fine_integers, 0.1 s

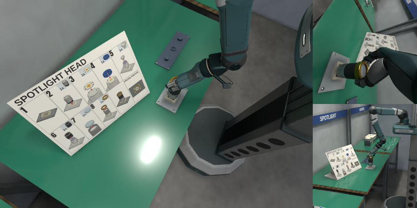R 388 149 130, 37 -24 -90, 57 82 2, 53, tips 14 11 124, 24 80 126, 7 80 125. Camera 345 534 757, 11 -39 -92, -89 -45 8
38811,14876,13024,8054,25762,-1637,5344,1388,1117,12421,2426,7955,12562,651,7967,12496

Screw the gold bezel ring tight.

39020,14761,13115,13886,26534,-954,3864,1590,2172,12376,2339,7477,12524,641,7502,12426
